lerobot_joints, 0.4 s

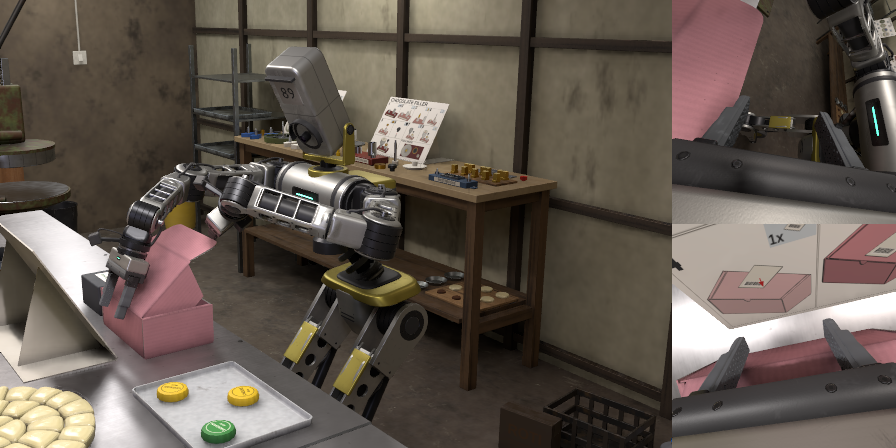R joints 97 -5 -103 45 -94 71 53, 633 22 84, 40 -1 -92, -2 -100 0, 85. L joints 94 54 -77 100 -31 76 -27, 382 93 251, -31 -82 -49, -86 1 51, 75. Torso joints 287. Base. Camera 1215 1656 703, -57 -78 -25, -81 59 0
{"right_j1.pos": 97.1, "right_j2.pos": -4.8, "right_j3.pos": -103.1, "right_j4.pos": 44.7, "right_j5.pos": -94.1, "right_j6.pos": 70.7, "right_j7.pos": 53.4, "right_grip.pos": 77, "left_j1.pos": 93.5, "left_j2.pos": 53.8, "left_j3.pos": -77.1, "left_j4.pos": 99.6, "left_j5.pos": -31.4, "left_j6.pos": 76.0, "left_j7.pos": -27.2, "left_grip.pos": 68, "t1.pos": 286.8, "forward.pos": 0.0, "left.pos": 0.0, "turn_left.pos": 0.0}

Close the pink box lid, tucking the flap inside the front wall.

{"right_j1.pos": 97.1, "right_j2.pos": -4.7, "right_j3.pos": -103.3, "right_j4.pos": 45.1, "right_j5.pos": -94.5, "right_j6.pos": 70.2, "right_j7.pos": 53.7, "right_grip.pos": 77, "left_j1.pos": 90.7, "left_j2.pos": 55.5, "left_j3.pos": -77.5, "left_j4.pos": 103.1, "left_j5.pos": -34.8, "left_j6.pos": 72.6, "left_j7.pos": -30.9, "left_grip.pos": 68, "t1.pos": 286.7, "forward.pos": 0.0, "left.pos": 0.0, "turn_left.pos": 0.0}
